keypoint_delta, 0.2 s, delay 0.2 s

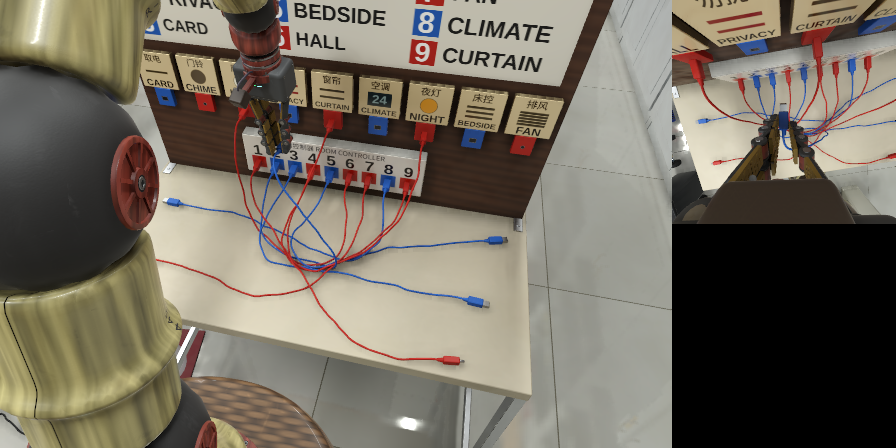R -116 573 728, 5 99 9, 94 -1 -35, 15. Camera 820, -1 74 67, 100 1 0

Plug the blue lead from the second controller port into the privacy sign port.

R492505568501501495490501507
